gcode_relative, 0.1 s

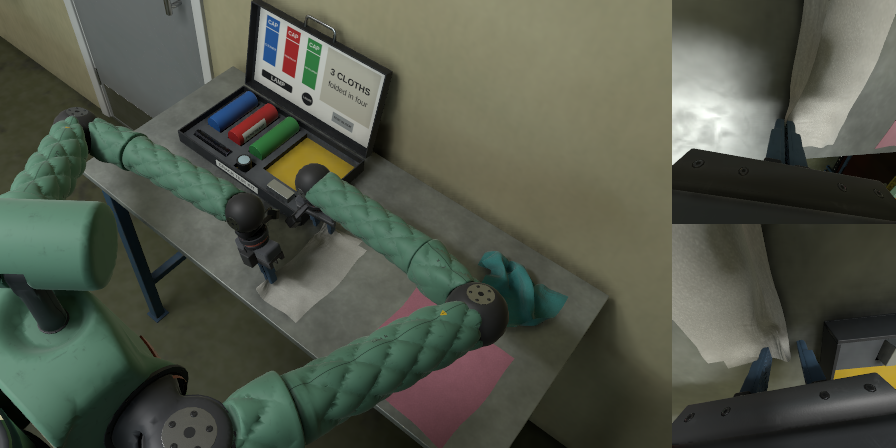R 736 57 25, 20 0 -98, -11 99 -2, 36. L 530 52 24, 0 -31 -95, 0 -95 31, 2. Base. Camera -34 -569 1317, 49 37 -79, 64 -77 3

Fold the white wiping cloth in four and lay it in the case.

T1 G91 G1 X0.0 Y0.0 Z0.0 A0.0 B0.0 C0.0 S33.0
T2 G91 G1 X0.0 Y0.0 Z0.0 A0.0 B0.0 C0.0 S4.9
